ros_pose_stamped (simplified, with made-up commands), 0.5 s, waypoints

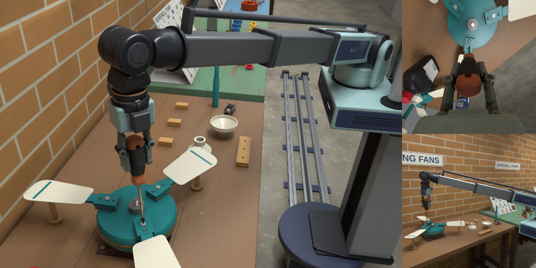R 651 751 1157, 0 0 -100, -76 -65 0, 34. Base. Camera 449 1321 1601, 11 -83 -54, -99 -14 2
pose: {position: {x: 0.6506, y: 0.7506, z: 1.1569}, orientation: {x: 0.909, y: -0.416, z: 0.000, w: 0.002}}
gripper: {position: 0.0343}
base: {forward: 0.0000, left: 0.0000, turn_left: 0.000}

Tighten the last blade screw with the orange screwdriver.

pose: {position: {x: 0.6518, y: 0.7524, z: 1.1505}, orientation: {x: 0.977, y: -0.211, z: 0.000, w: 0.000}}
gripper: {position: 0.0252}
base: {forward: 0.0000, left: -0.0002, turn_left: 0.000}
